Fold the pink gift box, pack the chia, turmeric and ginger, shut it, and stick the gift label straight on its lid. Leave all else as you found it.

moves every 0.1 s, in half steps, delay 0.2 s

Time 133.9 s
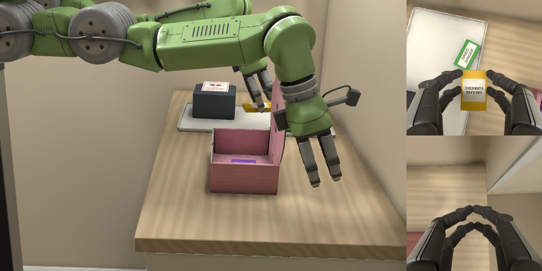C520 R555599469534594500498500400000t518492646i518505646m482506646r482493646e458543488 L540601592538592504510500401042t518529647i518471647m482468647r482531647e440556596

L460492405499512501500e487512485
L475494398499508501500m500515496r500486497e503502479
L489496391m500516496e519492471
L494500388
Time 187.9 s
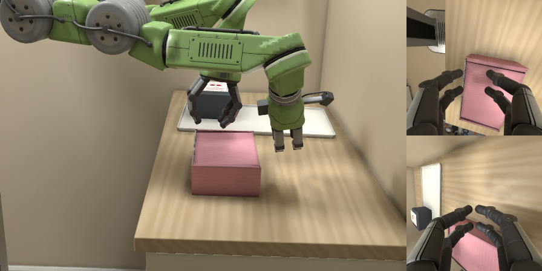C520 R546601522515580558509558419005t518490646i518510646m482510646r482490646e462542506 L506599546483598496598518511042t519529647i518471647m482471647r482529646e451548588

L503498603497478503500
L500498615496476504500
L500498615496476504500
L501498613499476504500
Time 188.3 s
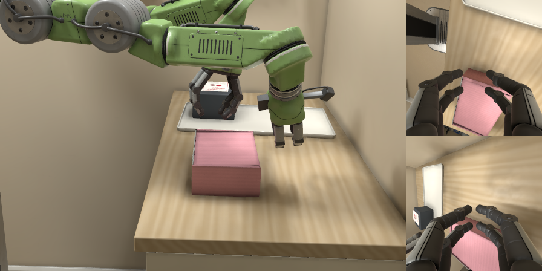C520 R546599522515580559509558419006t518489646i518511646m482511646r482489646e461541506 L507598563482598492595519523042t519529647i518471647m482471647r482529646e449551597

L501496613499476504500
L501496613499478504500
L501498613497478503500
L501498613497476503500
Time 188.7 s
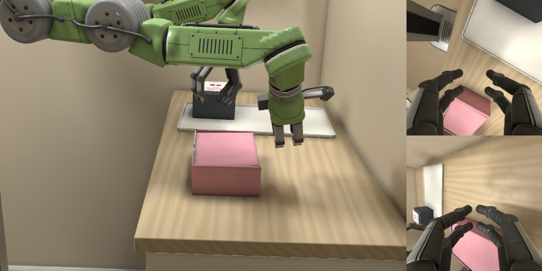C520 R546599522515580559509558419006t518489646i518511646m482511646r482489646e462541506 L508598586481597486589522539042t519529647i518471647m482471647r482529646e445552610

L500498606499478504500
L500498568500486503500
L498498526
hold
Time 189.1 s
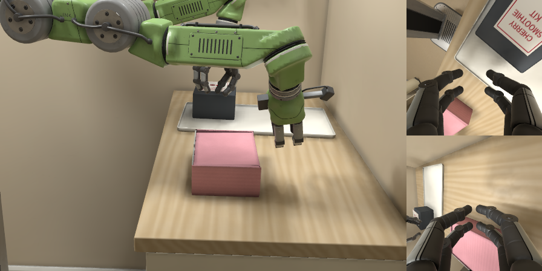C520 R546599522515580559509558419006t518489646i518511646m482511646r482489646e462541506 L509598609482597482581525552042t519529647i518471647m482471647r482529646e444551621

hold
hold
hold
L500500500
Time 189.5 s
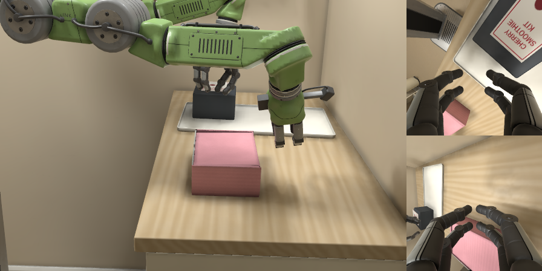C520 R546599522515580559509558419006t518489646i518511646m482511646r482489646e462541506 L509598609482597482581525553042t519529647i518471647m482471647r482529646e444550622

L503500497
R497496500
L499498499
hold
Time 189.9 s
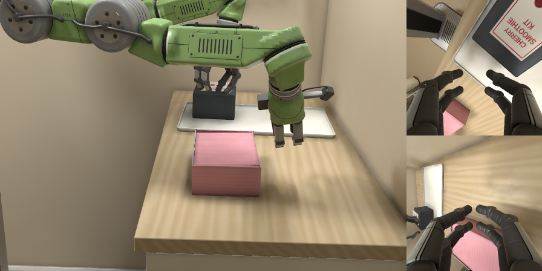C520 R546599522515580558509558419006t518489646i518511646m482511646r482489646e462541506 L509598609482597482581525553042t519529647i518471647m482471647r482529646e444550622

R496498502
hold
R497492503e506490500 L497492503e504492501
R499476501e506476500 L499478501e504478501
R497458500e506462500 L497460500e506462500
